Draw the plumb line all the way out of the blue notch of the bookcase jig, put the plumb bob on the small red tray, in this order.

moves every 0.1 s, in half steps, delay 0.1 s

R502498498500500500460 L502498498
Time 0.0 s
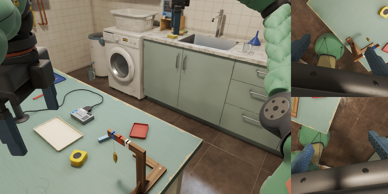C531 R528546450500600500503500600110e643528485 L452558319500600500503500600110e498522202

R490510486500504496460
R470530470500510488460
R454548456500514484460
R446558450498516482466e418440479 L500498496
R444560448496518480500e408436473
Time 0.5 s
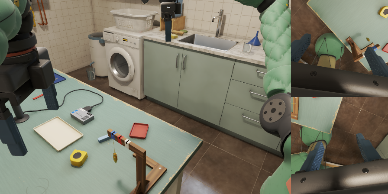C531 R518555442511599499513499599050e631518481 L451558319500600500503500600110e498522202

R442560446496520480500e398438471
R442562444494520480500e390446471
R440566442494520478500e378452469
R438566442492520478500e374462467
R434568440492520480500e368472465
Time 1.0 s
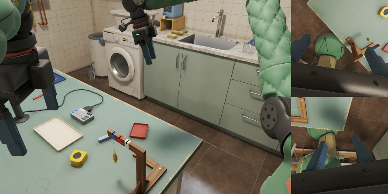C531 R502573427531595491530499595050e604503473 L452558319500600500503500600110e498522202

R432572436490522478500e362482465 L504496498
R432574432488524478500e356494463
R432574432488526478500e356508465
R430578428486526476500e352522465
R431580424482528474500e352536465
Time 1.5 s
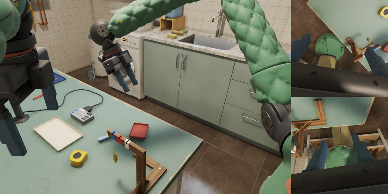C531 R483594410548584474550499587050e569502463 L452558319500600500503500600110e498522202

R433582420480530474500e358550469
R437580416478530476500e368562477
R445580414476532474500e378580487
R459570418474532476500e408604517
R473560426474532478500e432606528
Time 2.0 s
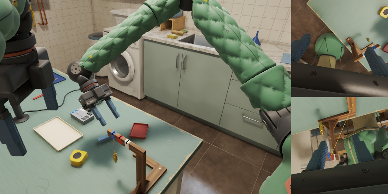C531 R467616388555562445571499570050e540519460 L452558319500600500503500600110e498522203

R486540448478526484500e454574518
R496520464484518490500
R500504480
R502498492498504500500
hold
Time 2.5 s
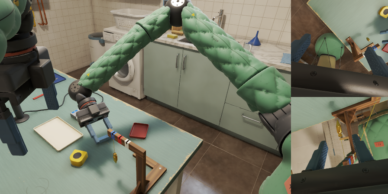C531 R465623379552550431580500560050e535529463 L452558318500600500503500600110e499521202

hold
R500498500
L502498498
R502496498
R504494498
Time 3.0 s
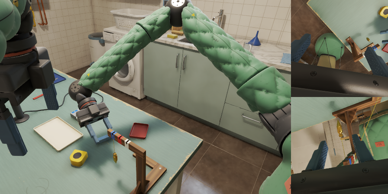C531 R465623380552550430580500560050e535529464 L452558319500600500503500600110e498522202

hold
hold
hold
R510508486500500500484
R522520470
R530530458
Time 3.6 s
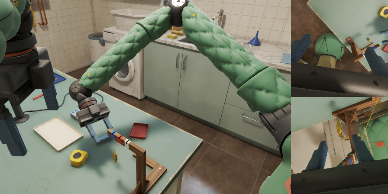C531 R466624378552550430580500560046e535529464 L452558319500600500503500600110e498522202

R534532454
R534530456
R528524462
R520516472
R514510480e480508488
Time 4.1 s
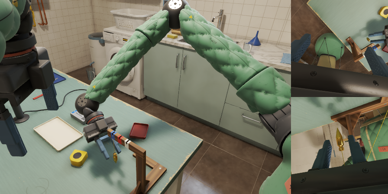C531 R474633367552550431580500560034e532531463 L452558319500600500503500600110e498522202

R508502490e484506490
Re486506492
hold
R502496500500502500466
hold
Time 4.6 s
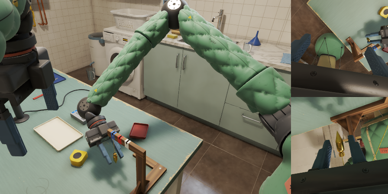C531 R475634366552550430580500559034e532531462 L452558319500600500503500600110e498522202

hold
hold
hold
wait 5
R502496496
hold
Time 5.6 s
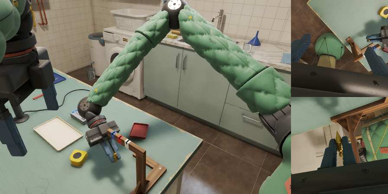C531 R475634366551550430581500559012e532531462 L452558319500600500503500600110e498522202

hold
hold
R482482490508498506500e482496482
R462464482516498512500e482490478
R450444474522500516500e486482476
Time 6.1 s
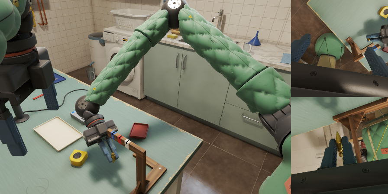C531 R471630364550556433580500560012e531529460 L452558319500600500503500600110e499522202

R450430472526500520500e492472474
R466416476530498522500e504468482
R484406482532500524500e518472494
R508406496530500522500e532474506
R526408508528500522500e544464506
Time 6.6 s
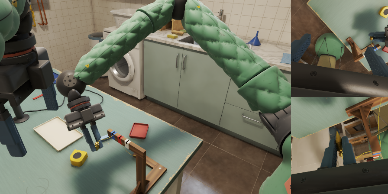C531 R464609359536580452580500560012e538519459 L452558318500600500503500600110e498522202

R536420526528500520500e556452504
R544434542528500520500 L502498498
R548452560528500518500
R548474572526500518500
R543502582526500518500
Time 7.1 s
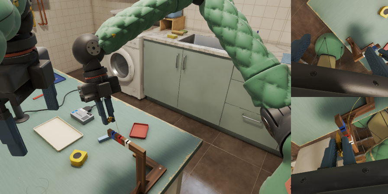C531 R475594372519594473580501559012e560507463 L452558318500600500503500600110e498522203

R539524588528500518500
R533546586528502516500
R527560580526502516500
R525572576524500516500
R524578572522500516500
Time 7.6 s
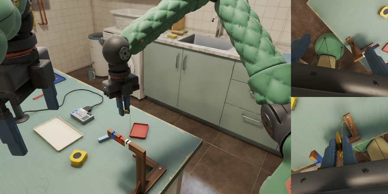C531 R482607395503600495581500559012e575507470 L452558319500600500503500600110e498522203

R522582568522500514500e504502504
R522582566522500514500
R524584562522500514500
R524586562520500514500
R524584560518498512500
